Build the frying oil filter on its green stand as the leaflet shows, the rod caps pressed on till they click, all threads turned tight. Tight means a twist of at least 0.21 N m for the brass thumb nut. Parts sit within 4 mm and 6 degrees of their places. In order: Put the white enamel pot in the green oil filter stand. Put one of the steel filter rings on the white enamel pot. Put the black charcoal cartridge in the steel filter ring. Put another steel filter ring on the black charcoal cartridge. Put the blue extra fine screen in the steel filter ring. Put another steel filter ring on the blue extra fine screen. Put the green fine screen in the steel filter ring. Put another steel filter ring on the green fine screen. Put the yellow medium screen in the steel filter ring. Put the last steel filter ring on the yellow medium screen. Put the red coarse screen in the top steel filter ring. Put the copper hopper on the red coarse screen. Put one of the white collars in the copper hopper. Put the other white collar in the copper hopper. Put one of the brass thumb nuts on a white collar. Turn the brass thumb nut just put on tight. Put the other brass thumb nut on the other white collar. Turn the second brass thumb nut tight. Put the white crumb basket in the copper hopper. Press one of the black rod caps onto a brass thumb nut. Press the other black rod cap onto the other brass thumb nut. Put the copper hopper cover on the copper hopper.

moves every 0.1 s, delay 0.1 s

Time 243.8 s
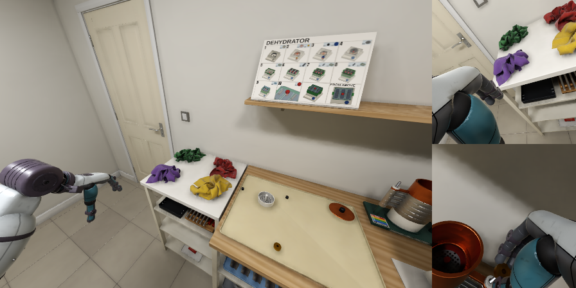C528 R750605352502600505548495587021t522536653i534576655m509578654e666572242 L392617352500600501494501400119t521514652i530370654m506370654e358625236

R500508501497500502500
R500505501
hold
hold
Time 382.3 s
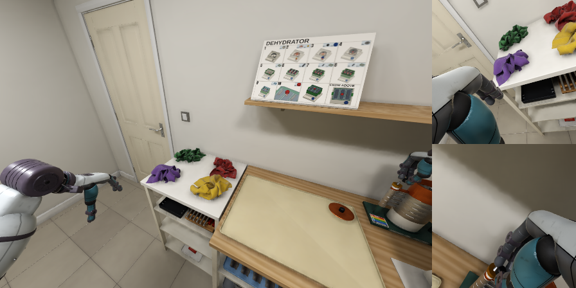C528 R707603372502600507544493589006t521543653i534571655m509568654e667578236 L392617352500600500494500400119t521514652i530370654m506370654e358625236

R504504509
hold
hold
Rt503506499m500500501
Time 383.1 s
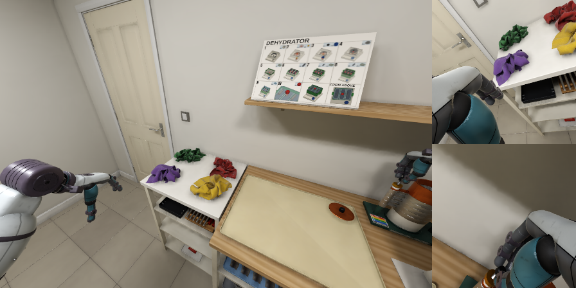C528 R709604375503600507544492589006t522543653i534571655m509568655e665579241 L392617352500600500494500400119t521514652i530370654m506370654e358625235

R501502500
R501504500500500499500
R501504500
hold
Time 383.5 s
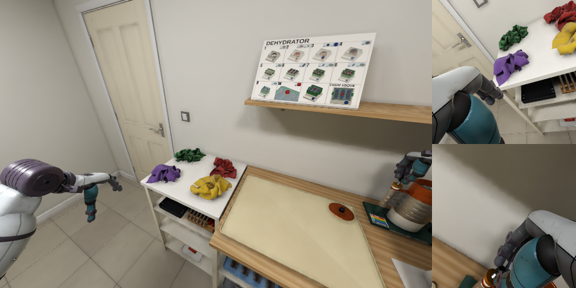C528 R709605375503600507544492589006t522543653i534571655m509568655e665579241 L392617352500600500494500400119t521514652i530370654m506370654e358625236

hold
hold
R500502501499500501500
R501505502497500502500
R501506502496500502500
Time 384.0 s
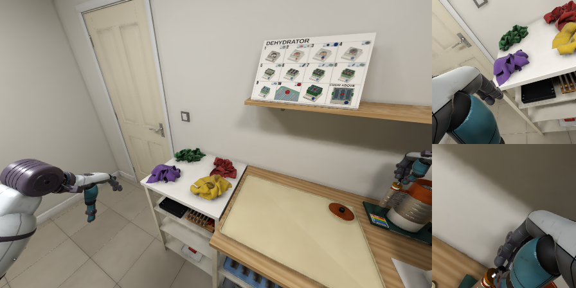C528 R710606375502600506544494589006t522543653i534571655m509568655e665579243 L392617352500600501494501400119t521514652i530370654m506370654e358625236

R501506502496500502500
hold
Rt502506498m500499499
hold
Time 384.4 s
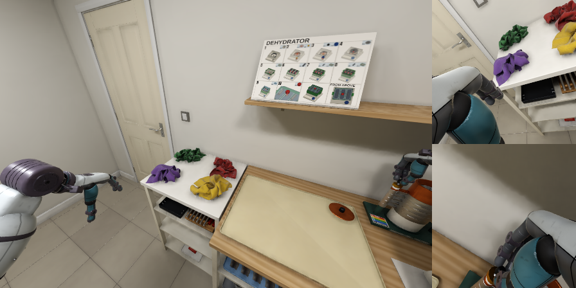C528 R710608375501600502544498590006t522544653i534571655m509568655e664579245 L392617352500600500494500400119t521514652i530370654m506370654e358625235

hold
hold
hold
hold
R500503500t502509498i498493498m499498499
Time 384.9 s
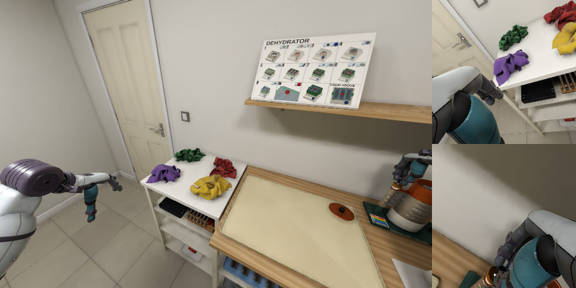C528 R710607375501600502544498590006t522544653i534571655m509568654e664579245 L392617352500600500494500400119t521514652i530370654m506370654e358625235

R500506500t502514496i498491497m499496498
R500508500i498490497
R500508500
hold
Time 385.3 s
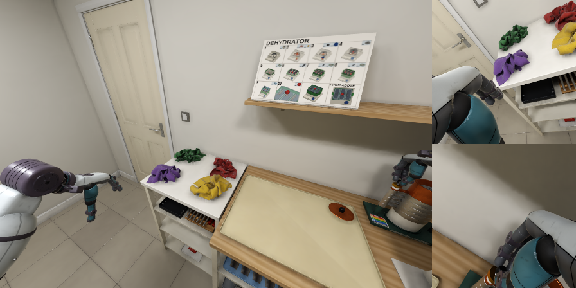C528 R710609376501600502544498590004t522545653i534571655m509566653e664580245 L392617352500600501494501400119t521514652i530370654m506370654e359625236

R501508500
hold
hold
R501504501
R501501501
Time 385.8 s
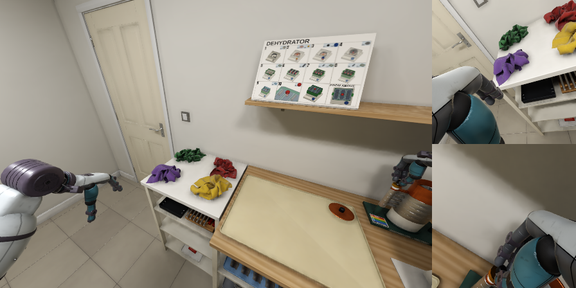C528 R710609376501600503544497590003t521545653i534571655m508566653e664580245 L392618352500600500494500400119t521514652i530370654m506370654e359625236

R501499501
R501497500
R501497500
Ri498489496m500499500
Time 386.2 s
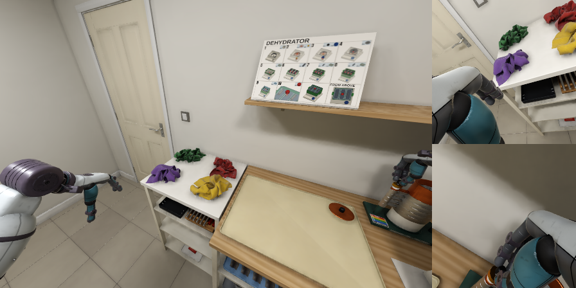C528 R709608375501600502544498590003t522545653i534571655m508566653e664580245 L392617352500600500494500400119t521514652i530370654m506370654e358625235

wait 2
Rt501507498i499494498
Rt499500500i499500500
Rt500499500i500501500m500501500
hold
Rt500500499i500501500m500502500
